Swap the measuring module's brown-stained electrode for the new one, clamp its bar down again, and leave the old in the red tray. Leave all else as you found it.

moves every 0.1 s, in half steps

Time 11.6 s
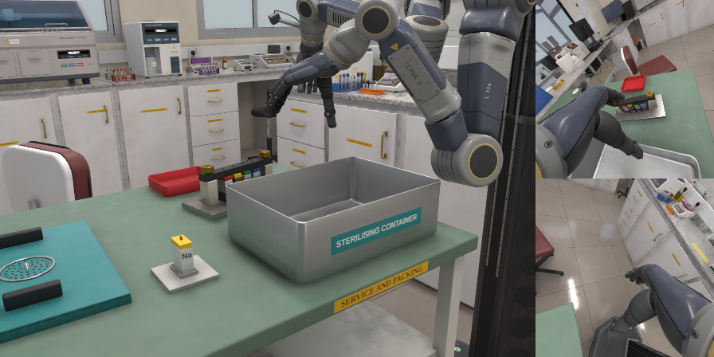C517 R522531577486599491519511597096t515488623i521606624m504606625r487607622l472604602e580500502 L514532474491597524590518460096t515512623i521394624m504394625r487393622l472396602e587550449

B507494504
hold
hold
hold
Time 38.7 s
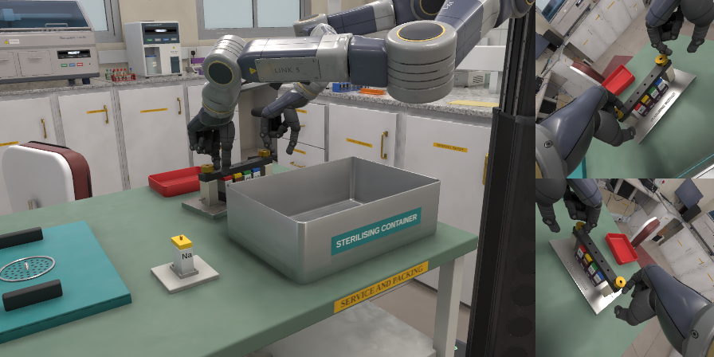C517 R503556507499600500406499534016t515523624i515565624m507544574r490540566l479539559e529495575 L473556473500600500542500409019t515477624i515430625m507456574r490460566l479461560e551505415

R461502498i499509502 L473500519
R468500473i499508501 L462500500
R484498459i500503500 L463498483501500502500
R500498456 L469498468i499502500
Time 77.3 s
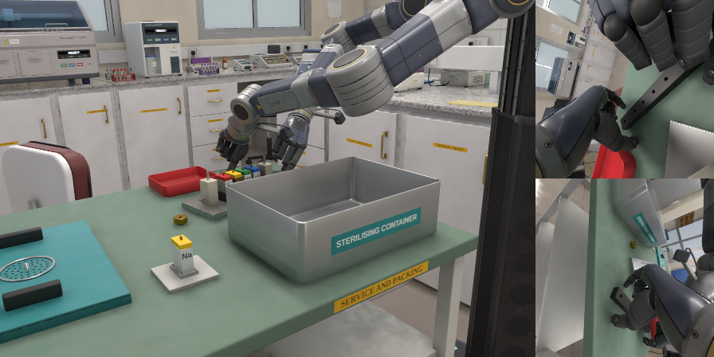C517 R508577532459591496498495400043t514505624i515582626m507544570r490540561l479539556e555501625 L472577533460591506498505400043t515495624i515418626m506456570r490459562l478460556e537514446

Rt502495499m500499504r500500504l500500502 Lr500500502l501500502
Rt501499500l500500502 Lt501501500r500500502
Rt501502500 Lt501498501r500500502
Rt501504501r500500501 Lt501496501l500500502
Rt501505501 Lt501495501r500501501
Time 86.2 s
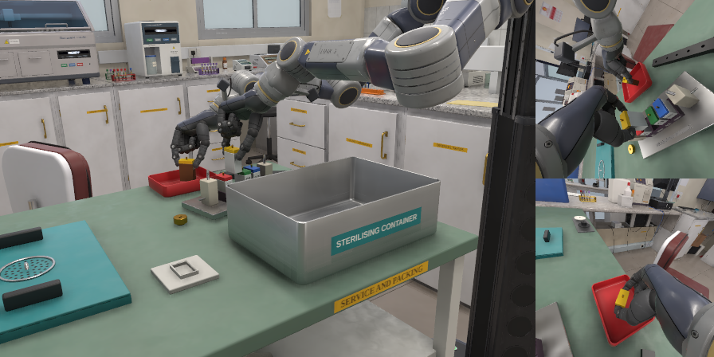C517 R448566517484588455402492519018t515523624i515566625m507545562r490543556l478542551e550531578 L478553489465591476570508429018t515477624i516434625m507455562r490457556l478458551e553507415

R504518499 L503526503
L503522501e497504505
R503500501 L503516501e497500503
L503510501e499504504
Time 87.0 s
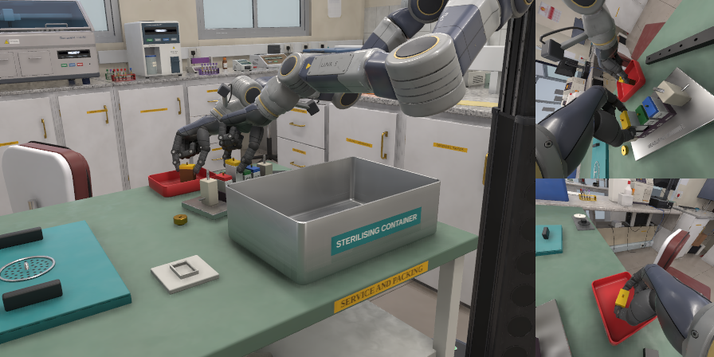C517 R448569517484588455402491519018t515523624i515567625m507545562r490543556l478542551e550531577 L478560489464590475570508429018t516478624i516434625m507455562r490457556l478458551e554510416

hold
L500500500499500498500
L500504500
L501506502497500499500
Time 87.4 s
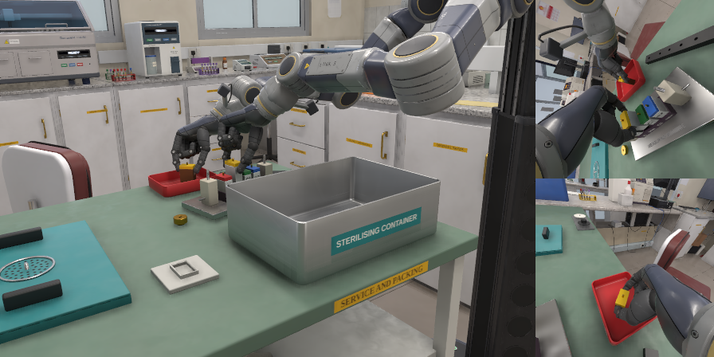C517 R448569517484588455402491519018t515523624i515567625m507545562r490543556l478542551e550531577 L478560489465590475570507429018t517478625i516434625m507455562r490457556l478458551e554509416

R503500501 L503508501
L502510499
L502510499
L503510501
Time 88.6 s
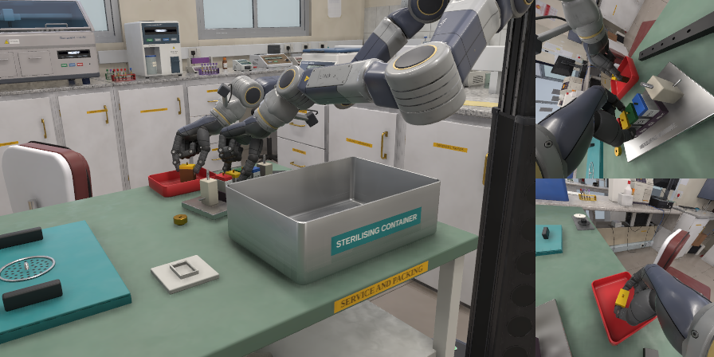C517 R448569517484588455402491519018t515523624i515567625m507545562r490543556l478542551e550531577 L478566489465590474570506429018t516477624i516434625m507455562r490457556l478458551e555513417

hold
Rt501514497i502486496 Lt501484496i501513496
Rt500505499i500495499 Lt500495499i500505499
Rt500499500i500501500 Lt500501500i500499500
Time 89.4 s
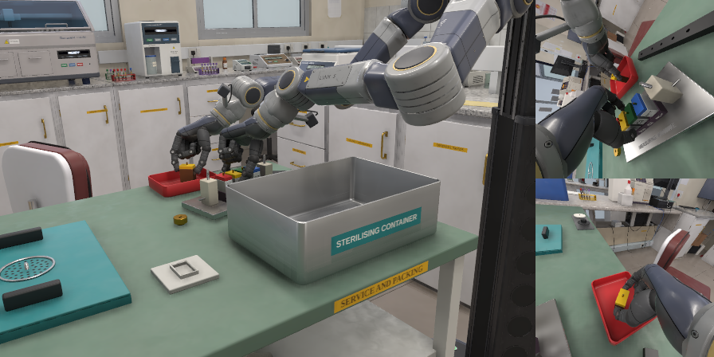C517 R448569517484588455402492519025t515519624i515572625m507545562r490543556l478542551e550532577 L478567489466590474570506429025t516482624i516429625m507455562r490457556l478458551e555513417

Rt500495500m500498507r500499503l500499503 Lt499504500m500502507r500501504l500501502
Ri500505500m500499508r500498507l501498506 Lm500501509r500502507l500502505
Rm499500506r500499504l501500503 Ll500500504
Rm499500505l500500503 Lm500500504r500500504l500500502
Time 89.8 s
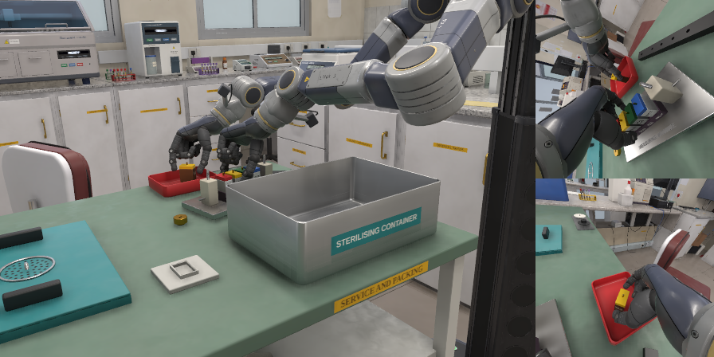C517 R448569517484588455402491519031t515515624i515578626m506544572r490541562l478540556e550532577 L478567489466590474570506429031t515485624i516422625m507457572r490460563l478460556e555513417

Rr500500502l500500502 L503496501m500500502r500500502l500500502
R503492501 Lm500500502r500500502
R503474501r500500502e490490508
R504456501501498502500r500500502l501500501 Lr500500501l501500501
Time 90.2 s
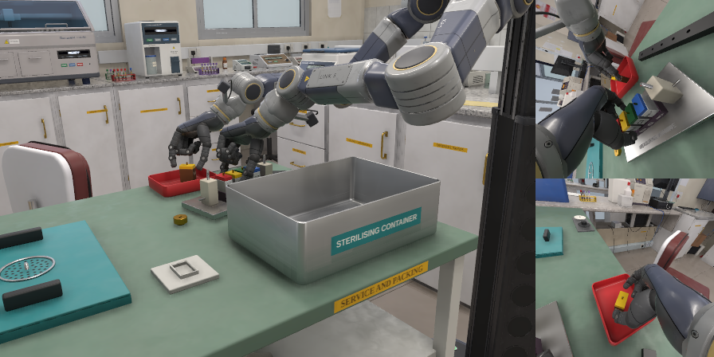C517 R448565517483588455402491519031t515515624i515578626m506543574r490541564l478540558e550531578 L478566489466590474570506429031t515485624i516422625m507457574r490459565l478460558e555513417

R516450503506488504500 Ll501500501
R532452507511478509500
R547472510517466513500l500499501 Ll500501501
R561494512522456516500 L503498501
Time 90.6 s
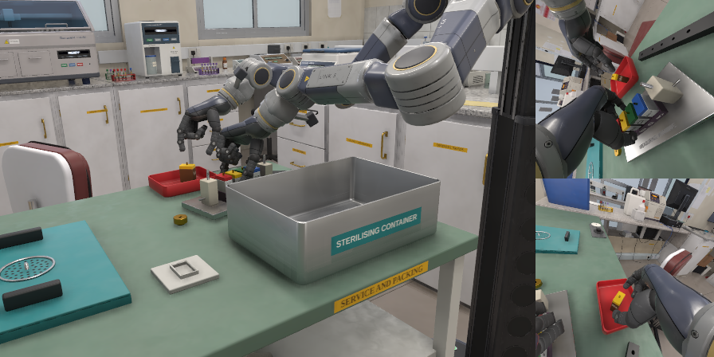C517 R456558519484591462402482498031t515515624i515578626m506543574r490541565l479539559e552532584 L478566489466590474570506429031t515485624i516422625m507457574r490459566l478461559e555513417

R566506514525452517500
R566508514525452519500
R567508512525450517500e533508544
R567508512526450517500e529502545 L502496499
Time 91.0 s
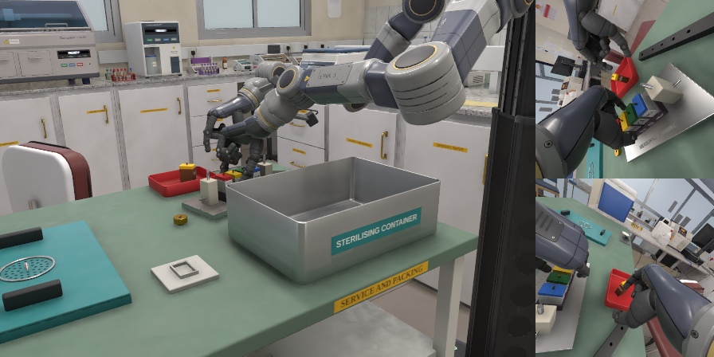C517 R470559523483595474413473458031t515515624i515578626m506543574r490541565l479539560e561536594 L478566489466590474570506429031t515485624i516422625m507457574r490459566l478461559e555513417

R565508512527452519500e530502541 L503480501
R567510512525452517500 L501462504
R568510514525452517500 L500452513500506500500
R568510514525452517500 L499454528500516500500
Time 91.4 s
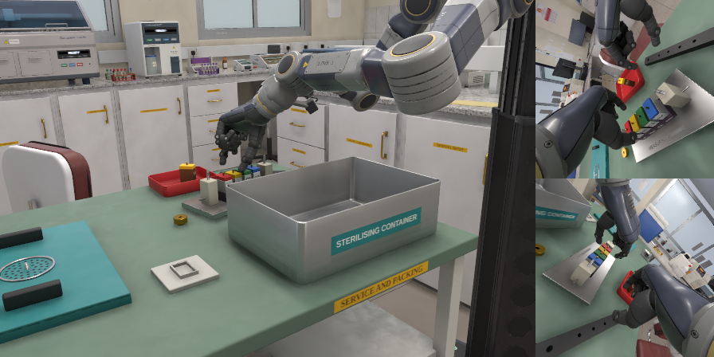C517 R485562526476596485439473425031t515515624i515578626m506543574r490541565l479539560e568538602 L478558491465590476567506426031t515485624i516422625m507457574r490459566l478461559e553509416

R568508514526450517500 L495480554500530500500e463464516
R568510514526450517500 L493508580499542498500e452464533
R566510514525452517500 L491522594499550498500e446466547
R564512517525454517500e518484536 L490526598501552497500
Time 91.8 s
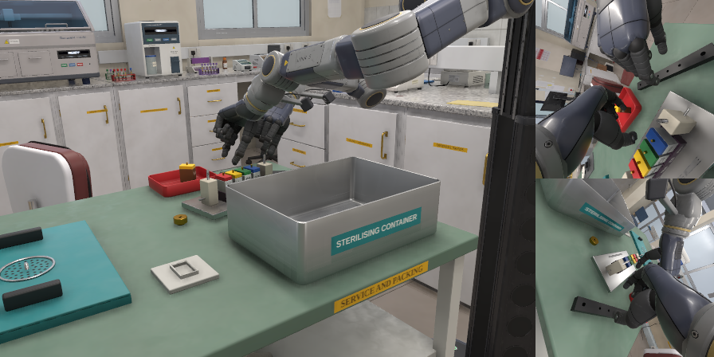C517 R499564529466594492475483405031t515515624i515578626m506543574r490541565l479539560e575537609 L475560509460591488540505408031t515485624i516422625m507457574r490459566l478461559e543501423

R559518514524458515500e515484533 L491524595501552497500
R552524510521464512500 L489522590502550499500
R534530508513476508500 L490524579502544499500
R516534503505490503500 L492530566502536499500
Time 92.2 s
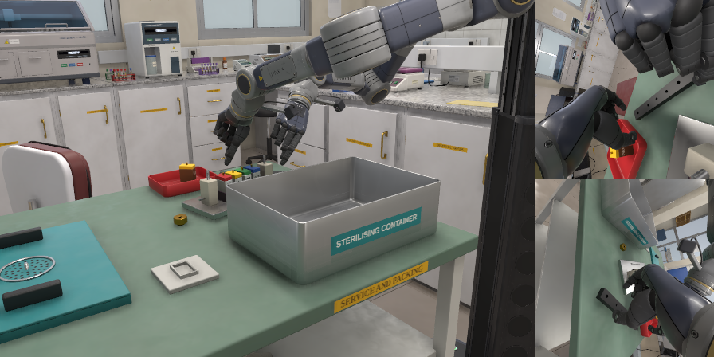C517 R507569532459591495498494400031t515515624i515578626m506543574r490541565l479539560e579535614 L472566529460592502506505400031t515485624i516422625m507457574r490459566l478461559e534499437

R506524500502496499500 L498534539500522500500
L502532514501508502500
L503518501
hold
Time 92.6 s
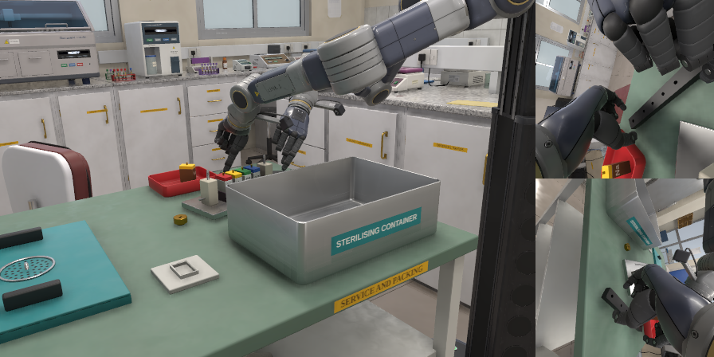C517 R508572532459591495499495400031t515515624i515578626m506543574r490541565l479539560e580536614 L471571533460591505499505400031t515485624i516422625m507457574r490459566l478461559e534505443

hold
hold
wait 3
L503498497
L503498497500502500500
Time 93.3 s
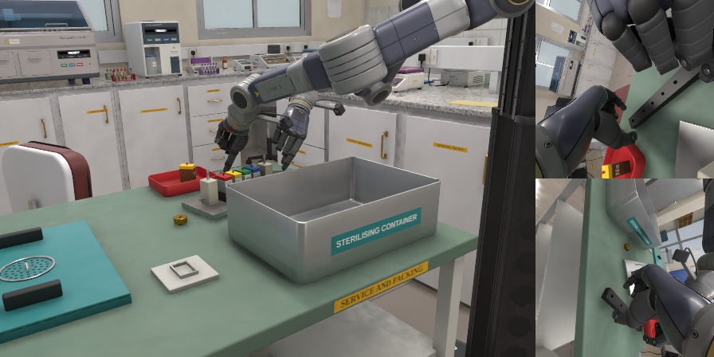C517 R508571532459591495499495400031t515515624i515578626m506543574r490541565l479539560e580535614 L472571532459591505499505400031t515485624i516422625m507457574r490459566l478461559e534505443

hold
hold
R501508497500502500500t500503500i500496500 L503508501t500496500i499503500
R503516497500504500500t500505500i500495500 L503516503500502500500t500495500i499505500
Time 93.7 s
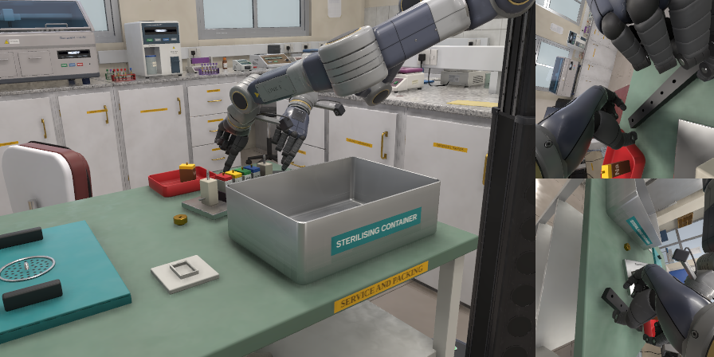C517 R508572532459591496498495400030t515515624i515578626m506543574r490541565l479539560e580536614 L472572532460591505498505400030t515484624i515423625m507457574r490459566l478461559e534506444

R503520497500504500500t500505500i500495500 L503520503500504500500t500495500i500505500
R503520497t500504500i500494500 L503520501500504500500t500496500i500505500
R503516497t500503500i500494500 L503516501t500496500i500505500
R502510499t500503500i500494500 L503512501t500496500i500505500
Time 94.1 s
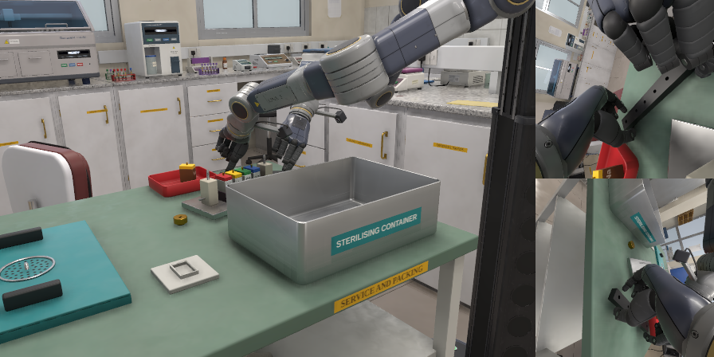C517 R508577531459591496497495400021t515521624i515571626m506543574r490541565l479539560e582537612 L472577533460591506496505400021t515479624i515429625m507457574r490459566l478461559e535510446

R502506499t500504500i500494500 Lt500496500i500505500
Rt500504500i500494500 Lt500495500i500505500
Rt500504500i500494500 Lt501495500i500505500
Rt500504500i500494500 Lt501495500i500505500
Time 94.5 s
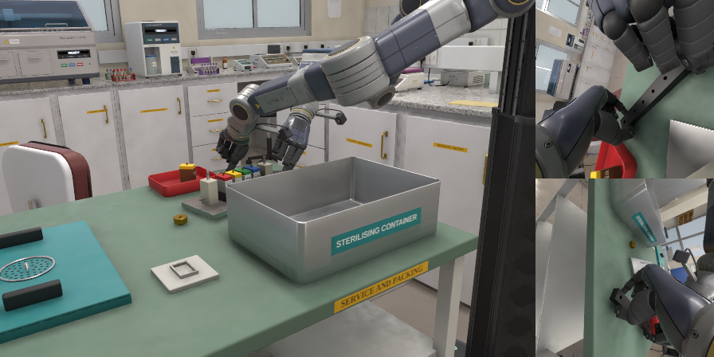C517 R508577531459591496497495400014t514524624i515564626m506543574r490541565l479539560e582538612 L472577533460591506496505400014t514474625i515435626m507457574r490459566l478461559e535510446

Rt500504500i500494500 Lt501495500i501505500
Rt501501500i500497499 Lt501497500i500501500
Rt501507498i501492497m500500499l500500499 Lt501493498i501507498m500500499
R500496500t502514497i502486495m500500497r500500497l501500497 L502496499t502487496i502513495m500500497r500500497l501499498
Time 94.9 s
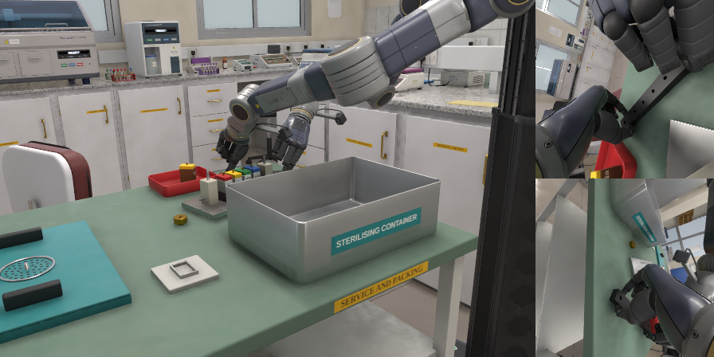C517 R508577531459591497497495400012t514525624i516560625m506544574r490541565l478539559e582538612 L472577533460591506496505400010t514472624i515437626m507457574r490459566l478461559e535510446

R502478499t502518495i503483494 L503478497t503482495i503518494e496484493
R501456496500496500500t501513497i502489496m500500497r500500497l501501497 L500456487500496500500t502488497i502512496m500500497r500500497l501499497e493468479
R493442479501480502500t501508498i501494498m500500497r500500497l501501497 L495442451500480500500t501493498i501507498m500500497r500500497e497450451
R485438461500464500500m500500497 L489436413500462500500m500500497l500500498
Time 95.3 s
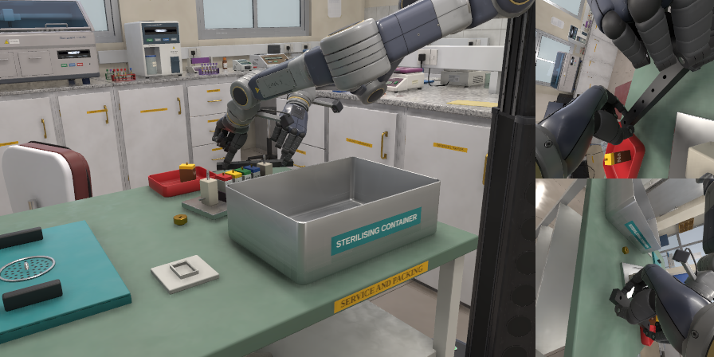C517 R507568528460591492507495400011t515526624i516560625m506544570r490541561l479540555e576534613 L471568526459591502507505400010t515472624i516438625m507456570r490459562l479460556e534503440

R478438444500452500500i501492497m500500497r500500497l500500498 L486436385500452500500t501491498i501508498m500500497r500500497l500500498
R471442436500444500500t501510498i501490497m500500497l500500498 L487442370500446500500t501489498i501510497m500500497l500500498
R464442434500442500500t501512497i501489496m500500497r500501497l500500498 L489444365502442499500t501488497i502512496m500500497r500499497l500499498
R462444435500444500500t501514497i502487496m500500497l500501498 L493446370502442499500t501486496i502514495m500500497l500499498e547474430
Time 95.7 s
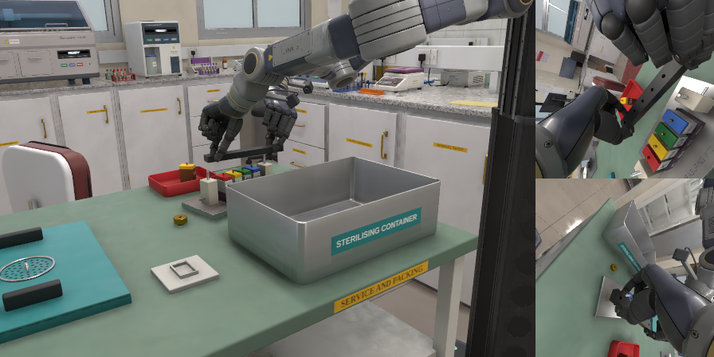C517 R500555513467592477547495412011t514526624i516560625m506544566r490541558l479540553e553521607 L468555496462591486546506412010t515472624i515438625m507456566r490459558l478459553e542491421

R463456438498448501500t502516496i503486495m500500497r500501498 L496456384500446500500t501485496i502515495m500500497r500499498l500499498e541482447
R468472447498456501500t502517495i503484494r500501498 L498472404497454499500t501483495i503517494m500499498r500499498l500499498
R481500468498474501500m500501498l500501499 L500500443499472498500m500499498
R494524489t502514496i502486495r499501499 L502524480500488500500r499499499
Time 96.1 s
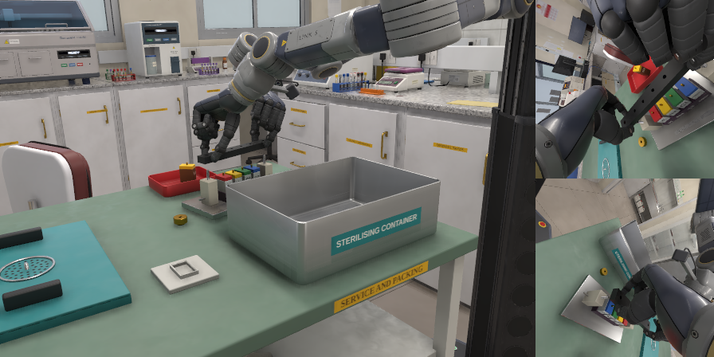C517 R494552503474591468569494428011t515527624i516560625m506545563r490542556l478541551e539512591 L468552478467592476569506428010t515472624i516438625m507455563r490458556l478458551e550490411

R501522502499498503500t501512497i501488496 L502522499t501486496i502514495r499499499
Rt501507499i500493498 Lt500491498i501509498
R503500503500500500500 L503498503t500493498i501507498
Rm500500501
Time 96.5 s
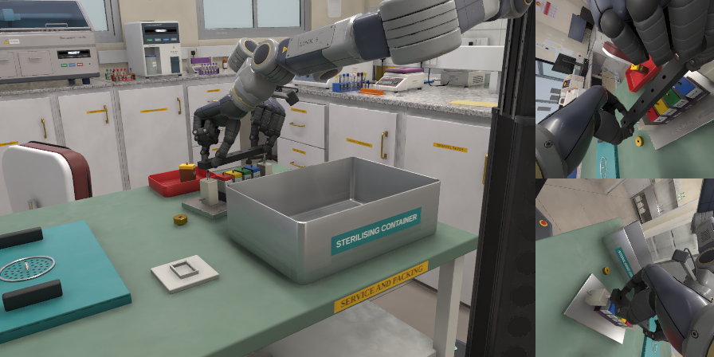C517 R494554503474591468570495429012t515526624i516560625m506545563r490542556l478542551e539514591 L468554478467591475569505428011t514472624i515438625m507455563r490457556l478458551e550492412

Lm500500501r500500501
hold
R505502503500504500500 L501500504497504499500
R507502502500506500500 L502502506497506499500
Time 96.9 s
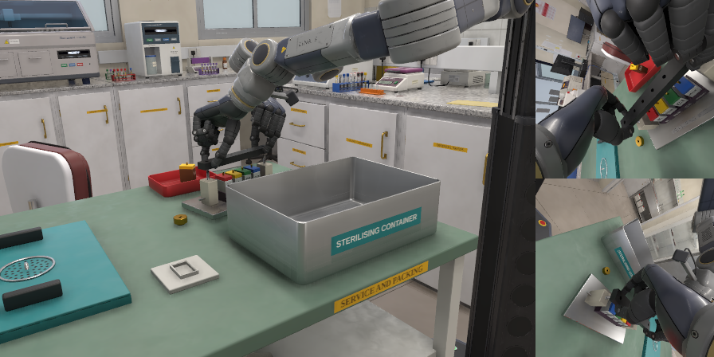C517 R494554503474591468568494427012t514526624i515560625m506545563r490542556l478542551e539514591 L468554478468591475568504427011t514472624i515438625m507455563r490457557l478458551e550492412

R506502500
R504504501 L503502501
R503506501 L503506501
R503508501 L503508501
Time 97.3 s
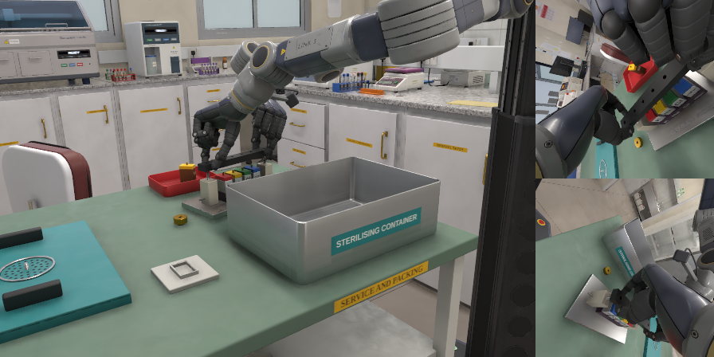C517 R495556503473591469568495427012t515526624i515560625m506545563r490542556l478542551e540515591 L468556479467591475567504426011t514472624i515438625m507455563r490457557l478458551e550492412

R503508501 L503508501
R503510501 L503510501
R503510501 L503510501
R503510501 L503510501
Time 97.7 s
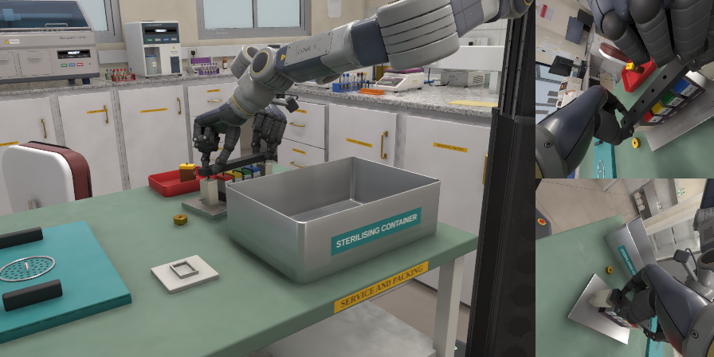C517 R495558503473591469568495427012t515526624i515560625m506545563r490542556l478542551e540516591 L468558479468591475567504426011t514472624i515438625m507455563r490457557l478458551e550494412

R503508501e500498500 L503510501
R503508501e500498500 L503508501
R503508501e499500498 L503508501
R503508501 L504508501
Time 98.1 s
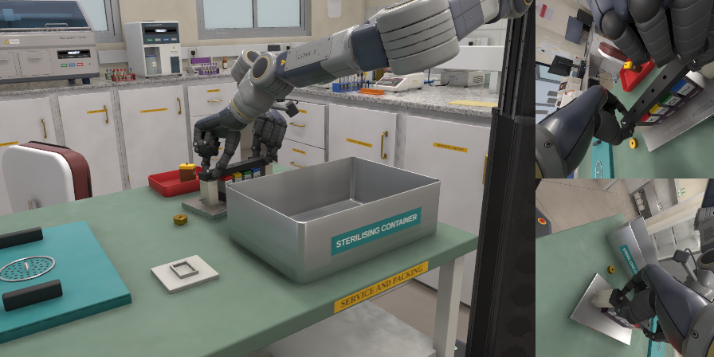C517 R495560503473591469568494427012t515526624i515560625m506545563r490542556l478542551e541516591 L468560479467591475567504426011t514472624i515438625m507455563r490457557l478458551e550495413

R503506501 L503506501
R503504501 L503502501
L503502501
Rt501510498i501491498 Lt501492499
Rt502512497i502489497 Lt501491498i501509497
Rt502513497i502488496 Lt502489498i502511497r500500499
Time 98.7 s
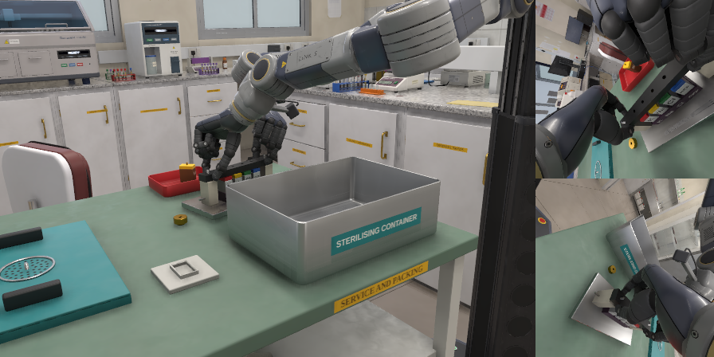C517 R495561503473591468568494427011t514526624i516560626m506545563r490542556l478542551e541516591 L468561479467591475567504426011t514472624i515438625m507455563r490457556l478458551e550496413

Rt502515496i502486495m500500499 L503498501t502487497i502513496m499500499
Rr500501500
L501500502r500499500
hold
Rt502512497i502488496 L503500501t501489497i502510497
Rt501505499i501495499 Lt501495499i501504499
Rt500499500i500501500 Lt500501500i500499500r500501500
Rt500498500i500502500 Lt500502500i499498500
Rt500497500i499503500 Lt500503500i499497500
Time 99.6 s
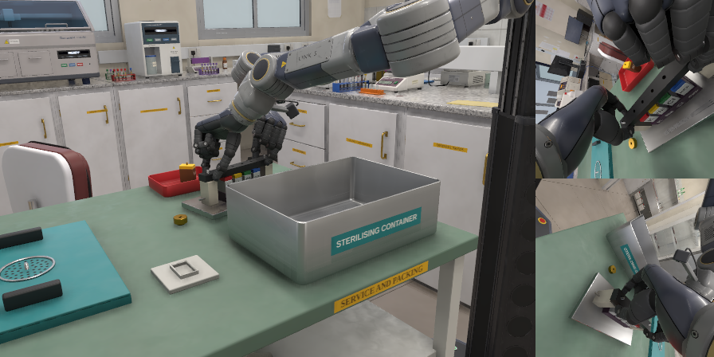C517 R495561503473591469568495427014t514524624i516562626m506545562r490543556l478542551e541516591 L468561479468591475567504426014t514474624i515436625m506455562r490458556l478458551e550496413

Rt500496500i499504500 L502500499t500504500i500497500
Rt501491500i500513500m500499504r500498503l500499503 Lt500509500i500489500m500501504r500501502l500501503
Rt501490500i500515500r500499503 Lt501509500i500488500r500502506
Rt501495500m500499508r500498506l501498506 Lm500502507l501502506
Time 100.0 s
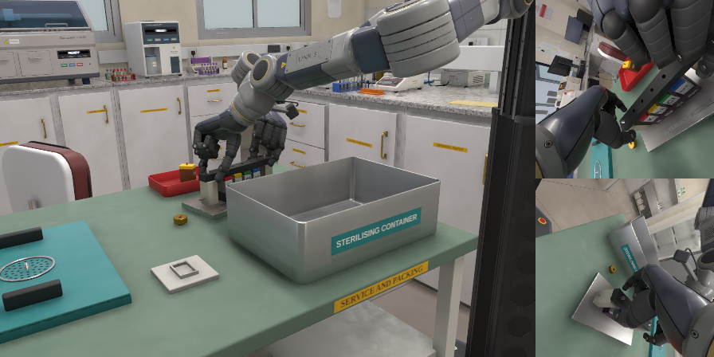C517 R495561503473591469568495427030t515515624i515576626m506544566r490542559l478540554e541516591 L468561478467591475567504426027t515483624i515424625m506456566r490459560l478459554e550496413

Rm500499507r500500504 Li500496500m500501507l500501503
Rm500500506r500500502l500500503 Lm500500506r500500502l500500503
R503498501r500500502l500500502 Li500499500m500499504r500500502l500500502
Rm500500502r500500502 Lr500500502
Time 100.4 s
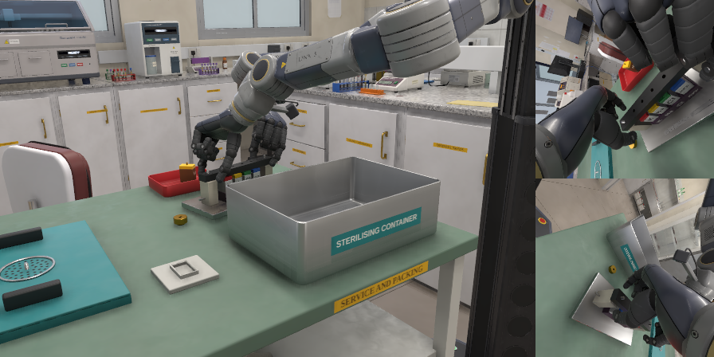C517 R495561503473591469568494427031t515515624i515579626m506543573r490541563l478539558e541516591 L468561479467591475567504426030t515485624i515422625m506457573r490460564l478460558e550496413

R503496501m500500501r500500502 Lr500500502
Rr500500502l501500501 L503494501r500500502l501500501
L503480501
R503496501r500499501 L503466501
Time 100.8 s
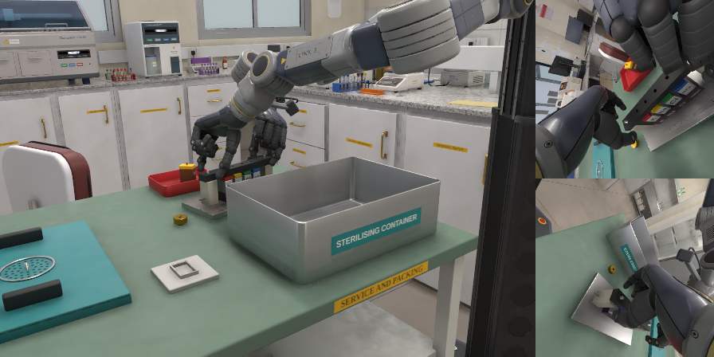C517 R495561503473591469568495427031t515515624i515579626m506543574r490541565l479539559e541516591 L468558478467591475567504426031t515485624i515422625m506457574r490460566l479460559e550495413

R503482501r500499501 L495468491505492496500l500501501
R503464501500502500500 L482478476512480492500
R507456496499514496500 L471502463518468486500
R511458490498528492500 L464526455524462482500e495516510
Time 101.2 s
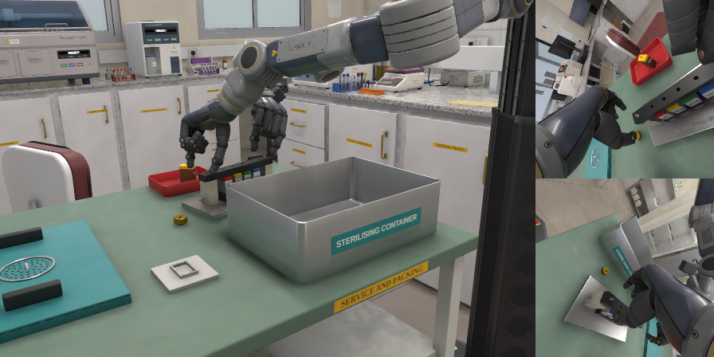C517 R495553502473592470562493422031t515515624i515579626m506543574r490540566l479539559e540515592 L463557472479596481580505440031t515485624i515422625m506457574r490460566l479461560e550494412

R516476484499540490500 L462538449525458481500e492522515
R519496481500548487500 L462538447525456481500e491526518
R521508481499552485500 L466538452522460482500
R521512481499554484500e512512511 L470536459518466486500
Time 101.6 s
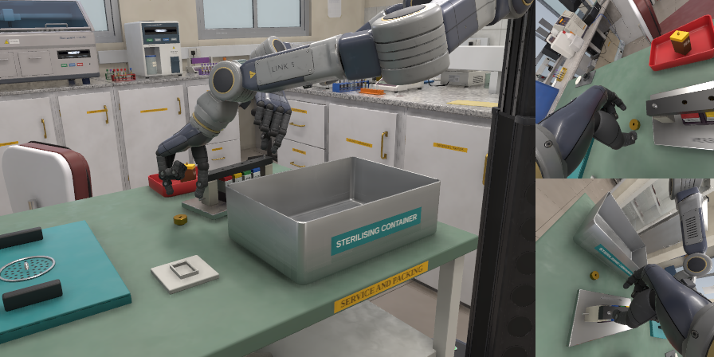C517 R499553498473594481528488405031t515515624i515579626m506543574r490540566l479539559e543517596 L455566461497600495595501469031t515485624i515422625m506457574r490460566l478461560e549499415

R520514479497554484500e508508506 L482534472514478491500
R520516479498552486500e508512499 L494532487505490496500
R521516481499552485500e507516489 L499522498500496500500
R521514481499554485500
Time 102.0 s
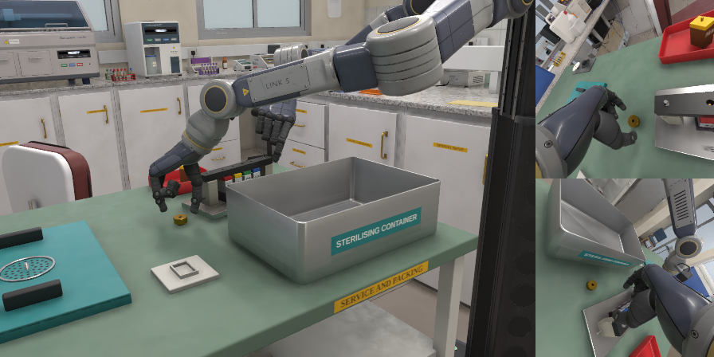C517 R503557494479597490487487402031t515515624i515579626m506543574r490540566l479539559e545520596 L453572459500600500597500476031t515485624i515422625m506457574r490460566l479461560e548503418

R518516479499554485500 L503498501500500500500
R518516479499554485500
R518516479499554485500
R517516482499554485500
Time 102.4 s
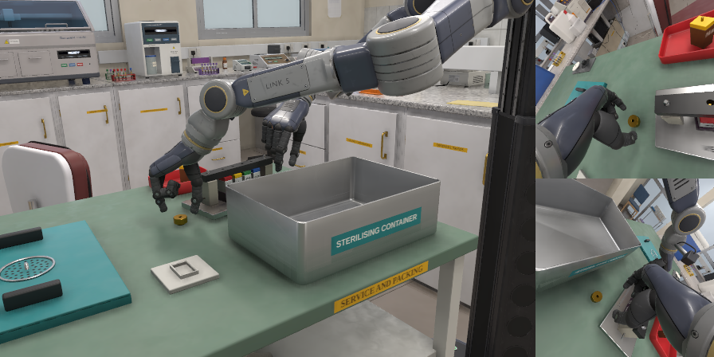C517 R507561489488599497447491415031t515515624i515579626m506543574r490540566l479539559e547526589 L453572459501600500597500476031t515485624i515422625m506457574r490460566l479461560e548503418

R517516482499554485500
R517518482500552487500
R516524484500548487500
R515528487499542490500e504510461
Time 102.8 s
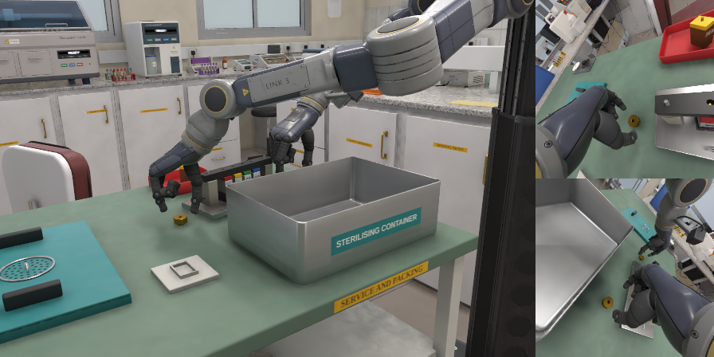C517 R511566485498600500419498441031t515515624i515579626m506543574r490540566l479539559e550531578 L453572459500600500597500476031t515485624i515422625m506457574r490460566l479461560e548503418

R511532490500528494500e505506475
R505532496501514497500
R503522501499506498500
hold
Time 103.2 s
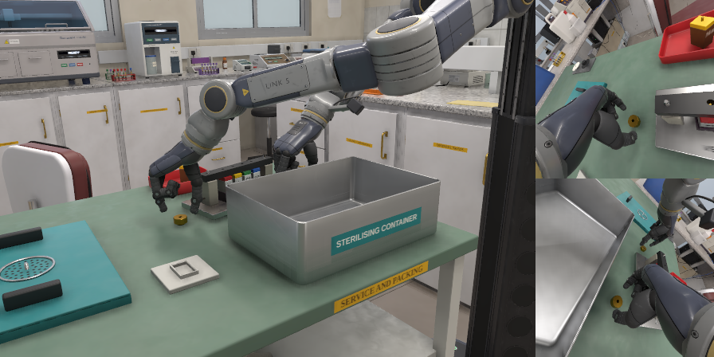C517 R512572484500600500413500450031t515515624i515579626m506543574r490540566l479539559e551533574 L453572459500600500597500476031t515485624i515422625m506457574r490460566l479461560e547503418

hold
R503498501
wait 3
L503498503
hold
hold
R501508502t500503500i500497499 L503506503t500497500i500503500
R501516504t500505500i500494499 L503514503t500495500i500505500
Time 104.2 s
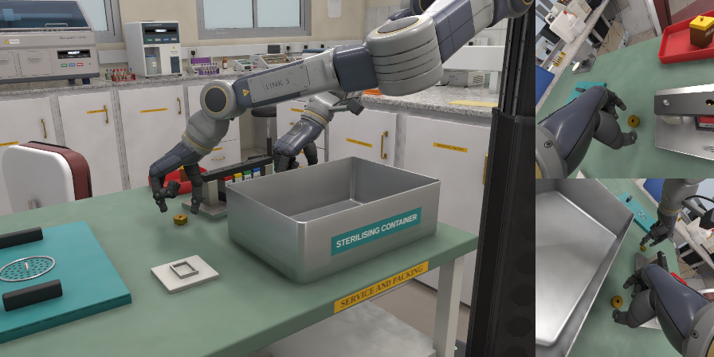C517 R512572484500600500413500450030t515516624i515578625m506543574r490540566l479539559e551533574 L454572459500600500597500476030t515484624i515422625m506457574r490460566l479461560e548503419

R503520503i500495500 L503518503t500495500i500505500
R503520501t500504500i500496500 L503520501t500496500i500505500
R501516502t500504500i500496500 L503516501t500496500i500505500
R501512502i500496500 L503510501t500496500i500505500
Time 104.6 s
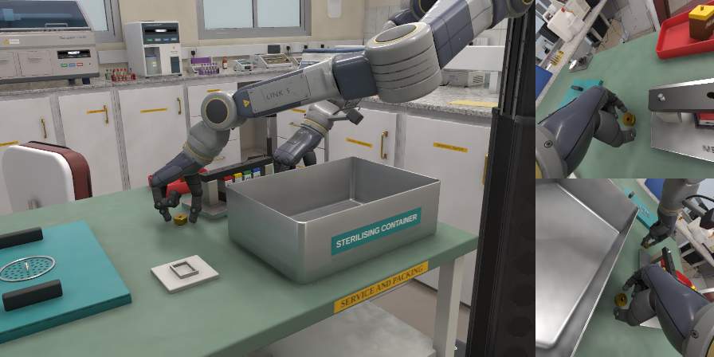C517 R512577484500600500413500450022t515521624i515572625m506543574r490540566l479539559e553534575 L454577459501600500597499476021t515479624i515428625m506457574r490460566l479461560e548505420

Rt500504500i500496500 Lt500496500i500505500
Rt500504500i500496500 Lt500496500i500505500
Rt500504500i500496500 Lt500496500i500505500
Rt500504500i500496500 Lt500496500i500506500
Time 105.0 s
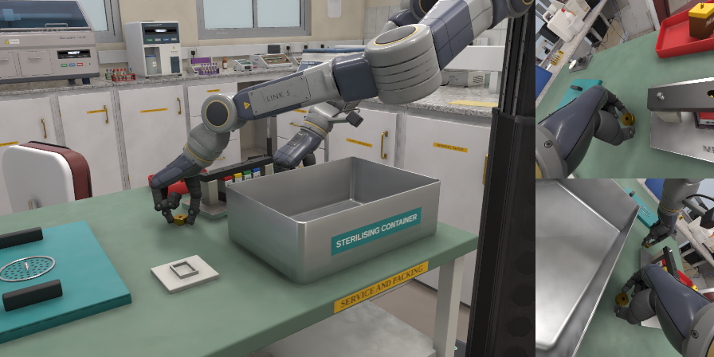C517 R512578485500600500413500450015t515525624i515567625m506543574r490540566l479539559e553535575 L454577459500600500597500476014t515474624i515434626m506457574r490460566l478461560e548506420

Rt500504500i500496500 Lt499496500i500506500
Rt500504500i500496500 Lt500499499i500503499
Rt500501500i500499500 L503500501t501494499i501506498m500500499r500500499l500500499
R503496501t500505499i500495499r500500499 L503498501t501490497i501510496m500500497r500500497l501500497
